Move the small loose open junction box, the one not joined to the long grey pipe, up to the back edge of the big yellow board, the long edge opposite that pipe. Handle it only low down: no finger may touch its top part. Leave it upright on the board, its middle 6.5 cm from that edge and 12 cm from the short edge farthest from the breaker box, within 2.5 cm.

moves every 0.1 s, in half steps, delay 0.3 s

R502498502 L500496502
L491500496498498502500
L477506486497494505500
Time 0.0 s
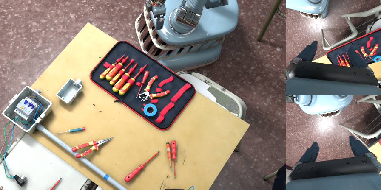C568 R501896577500600500525500403094e529877640 L526896503500600500525500403094e581875545

L454514472494490509500
L433520460492484512500
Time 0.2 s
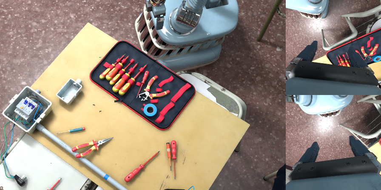C568 R501896577500600500525500403094e529877640 L525896503500600500525500403094e581875545

R500496502 L417524450490480514500
L410526444489478516500
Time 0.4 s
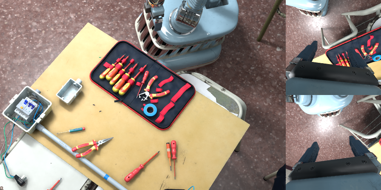C568 R501896577500600500525500403094e529877640 L523897501498600499527499404094e581875544

L405526440487478519500
L403528441488478521500
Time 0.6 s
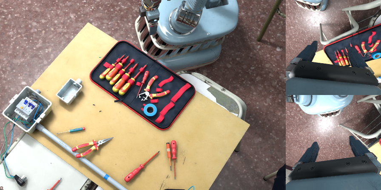C568 R501896576500600500525500403094e529877640 L515899496495600496533498406094e579875540

L403526441488478521500
L406526442487478519500
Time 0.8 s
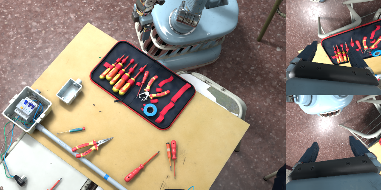C568 R501896576500600500525500403094e529877640 L506902491490599492540496408094e576876534

L405526440487478519500
L403526441487478519500
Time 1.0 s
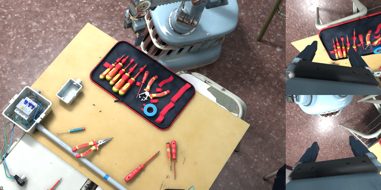C568 R501896576500600500525500403094e529877640 L497905484485598487547496412094e573878527

L403526441487478519500
L403526441487478519500e435544445
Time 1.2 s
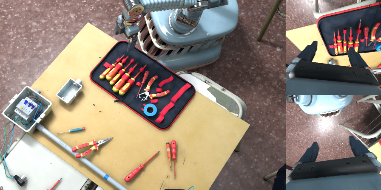C568 R501896576500600500525500403094e529877640 L488908479480596482554495416094e569881519

L405526440487478519500e432546454
L405524440487478519500
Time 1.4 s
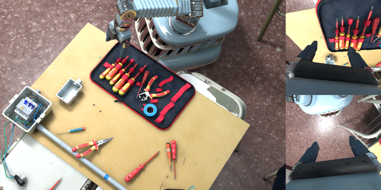C568 R501896576500600500525500403094e529877640 L478911473476594476560495420094e564885511

L408524442487478519500
L410522444487478519500
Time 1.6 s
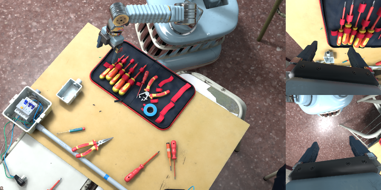C568 R501896576500600500525500403094e529877640 L469914467473592471566496425094e558889506

L424518451489482516500
L442514464490486512500
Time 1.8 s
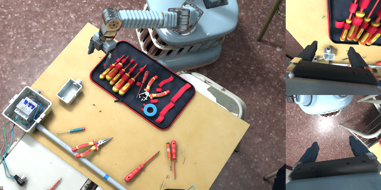C568 R501896576500600500525500403094e529877640 L460917461470589466572497430094e550894502

L467506478493492507500
L486500490
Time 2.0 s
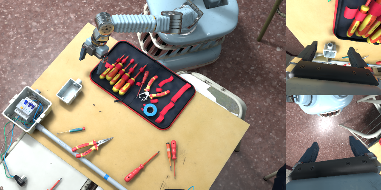C568 R501896576500600500525500403094e529877640 L451919455468586460577499436094e543898500

hold
L500494502498500500500
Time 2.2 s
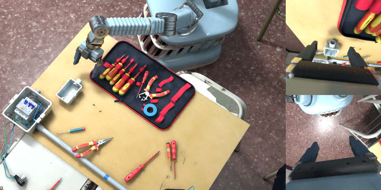C568 R501896576500600500525500403094e529877640 L446921452467584457579500439094e537901500

hold
L500498502498500500460
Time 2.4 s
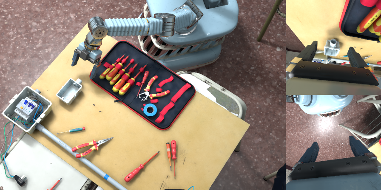C568 R501895576500600500525500403094e529877640 L445921451467583456580500440094e535902500

L499506496500500500460
L496516491500498500460
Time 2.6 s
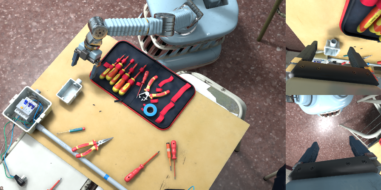C568 R501895576500600500525500403094e529877640 L445921451467583456580500440094e535902500

L489530484500498500465
L486538480
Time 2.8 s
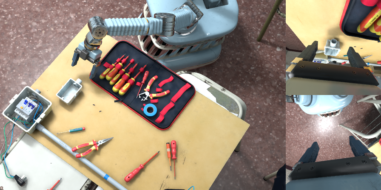C568 R501896576500600500525500403094e529877640 L445922451466583455580500440084e535902500

L486536480
L489528486498498500500
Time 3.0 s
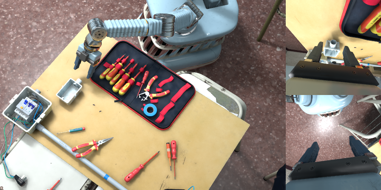C568 R501896576500600500525500403094e529877640 L444924450467583455580500440055e535903500

L492522489
L495516493
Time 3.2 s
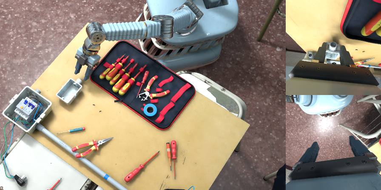C568 R501896576500600500525500403094e529877640 L443928447467583455580500441042e534904499

L497506496
L500500500
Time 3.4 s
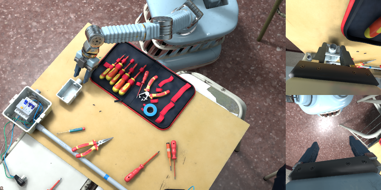C568 R501895576500600500525500403094e529877640 L441931446467583454581499441042e533906498

hold
hold
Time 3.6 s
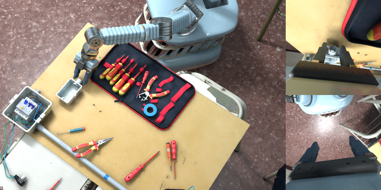C568 R501896576500600500525500403094e529877640 L441933445468583454581499441042e533907497

hold
hold
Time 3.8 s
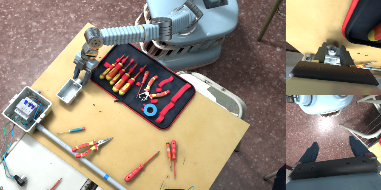C568 R501895576500600500525500403094e529877640 L441933445467583454581499441042e532907497

L500494502
L503492504
L503492504
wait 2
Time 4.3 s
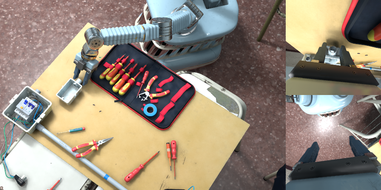C568 R501896576500600500525500403094e529877640 L441933445467583454581499441042e532907497

hold
L501496504500500502495
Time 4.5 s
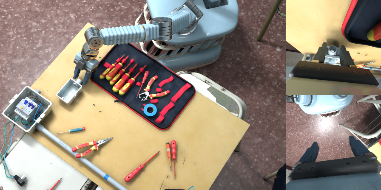C568 R501896576500600500525500403094e529877640 L441933445467583454581499441042e533907497

hold
L502494502500500500495
L502496502500500500495
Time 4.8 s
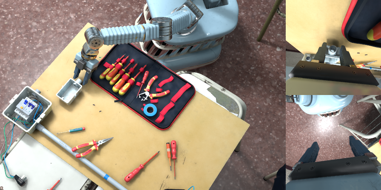C568 R501896576500600500525500403094e529877640 L441933445467583454581499441042e533907497

L500496502500500500495
L500496502500500500495
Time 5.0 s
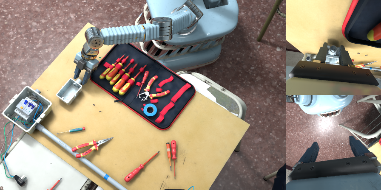C568 R501896576500600500525500403094e529877640 L441933445467583454581500441037e533906497

L502496502500500500495e497508494
L502496502500500500495
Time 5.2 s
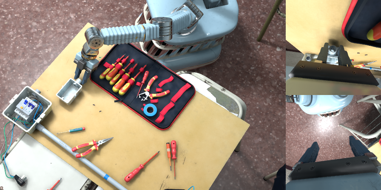C568 R501896576500600500525500403094e529877640 L441933445467583455581500441032e533907497

L502496502500500500495
hold
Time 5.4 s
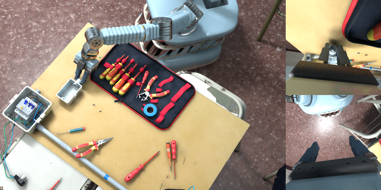C568 R501895576500600500525500403094e529877640 L441933445467583455581500441027e533907497

L502490502498500500495
L508474500
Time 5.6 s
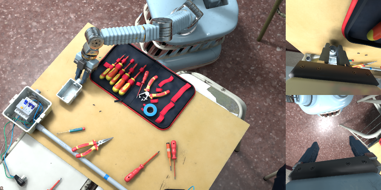C568 R501896576500600500525500403094e529877640 L441933445467583455581500441024e533907497

L520454498500500500504
L538436495
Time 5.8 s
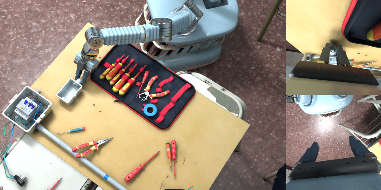C568 R501896576500600500525500403094e529877640 L441933445467583455581500441024e533907497

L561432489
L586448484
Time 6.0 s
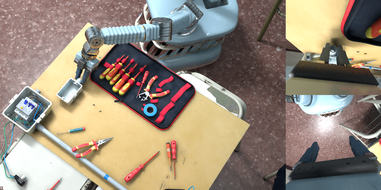C568 R501896576500600500525500403094e529877640 L442930445467583454581500441024e533907497

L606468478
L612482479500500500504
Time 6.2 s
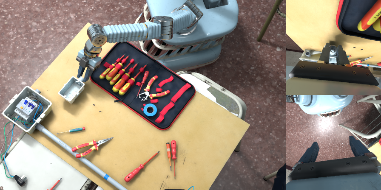C568 R501896576500600500525500403094e529877640 L446924444467583455581500441024e533906498

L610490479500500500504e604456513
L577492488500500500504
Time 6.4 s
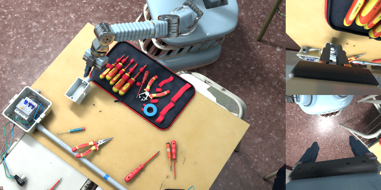C568 R501895576500600500525500403094e529877640 L455920442467583454581500441018e540902498

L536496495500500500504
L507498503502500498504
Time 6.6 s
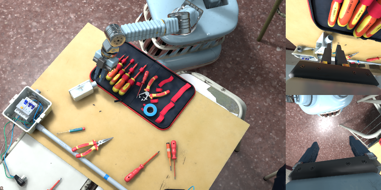C568 R501896576500600500525500403094e529877640 L466919440467583454581500441012e551896498

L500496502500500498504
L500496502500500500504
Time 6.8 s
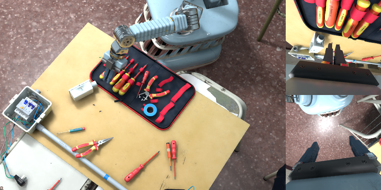C568 R501895577500600500525500403094e529877640 L473918438467582454581500441006e560893500

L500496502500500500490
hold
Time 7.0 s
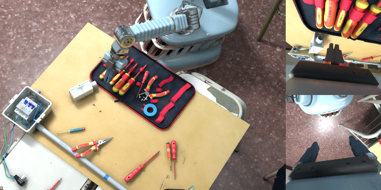C568 R501896576500600500525500403094e529877640 L473919438467583455581500441000e561892500

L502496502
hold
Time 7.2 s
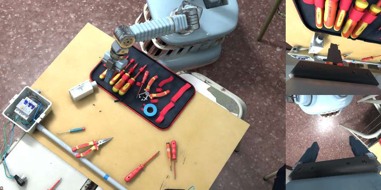C568 R501896576500600500525500403094e529877640 L473919438467583455581500441000e560893500

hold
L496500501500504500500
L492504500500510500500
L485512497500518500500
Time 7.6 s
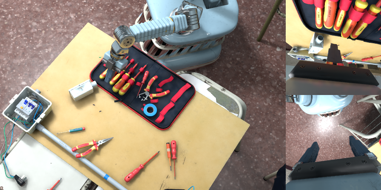C568 R501896576500600500525500403094e529877640 L473919438467583455581500441000e560893500

L478518494498526502500
L472524491498532502500
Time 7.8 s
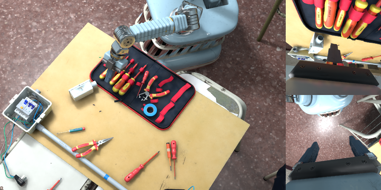C568 R501895576500600500525500403094e529877640 L473919438467583455580500440000e560893500

L468528492498538502500
L468526492498536502500
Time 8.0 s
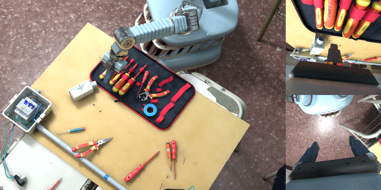C568 R501895576500600500525500403094e529877640 L471920438465583457577500436000e560894499

L470524493498534502500
L472518493498528502500
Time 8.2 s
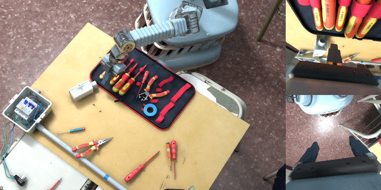C568 R501895576500600500525500403094e529877640 L468923437460583461570500428000e560895497

L472510491498520502500
L470504489499510504500
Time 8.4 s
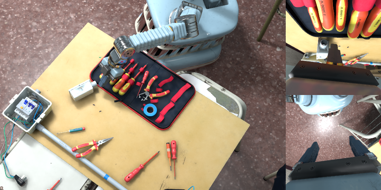C568 R501896576500600500525500403094e529877640 L465926436455582466560500420000e559898494

L469500487497506505500
L469498487497502507500
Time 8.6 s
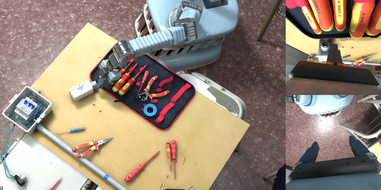C568 R501896576500600500525500403094e529877640 L462928435451582470551500414000e558901491

L467496488497502507500
L467496488497502505500
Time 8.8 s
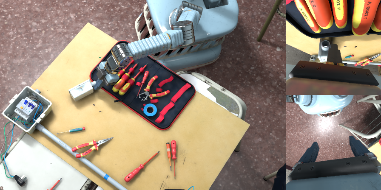C568 R501895576500600500525500403094e529877640 L459929434449581472548500412000e555903489

L469496486497502505500
L469496486497502507500
